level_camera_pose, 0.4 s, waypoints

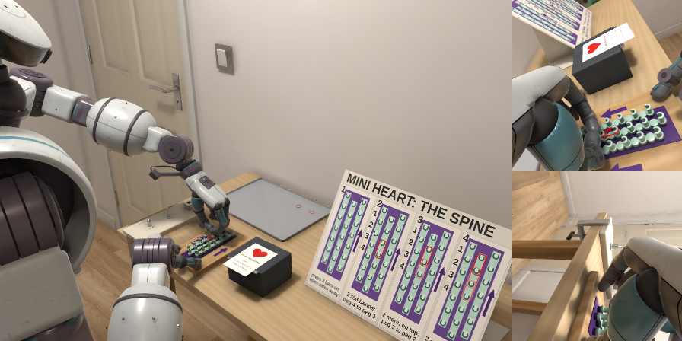R -227 802 1148, 52 62 59, -71 -7 70, 43, tips 13 15 151, 21 103 153, 8 55 93. L -153 786 1236, 2 100 -7, -85 5 53, 0, tips 23 -51 132, 29 -64 135, 9 -56 79. Camera 832, -2 44 90, 100 5 0
R443701537552562559429493570043t500500500i500500500m500500500 L462696559502600493415505553000t500500500i500500500m500500500

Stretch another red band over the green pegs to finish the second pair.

R443705537552564557429495570041t511500501i506496501 L461696555502600492415505553000t504484491i503516489
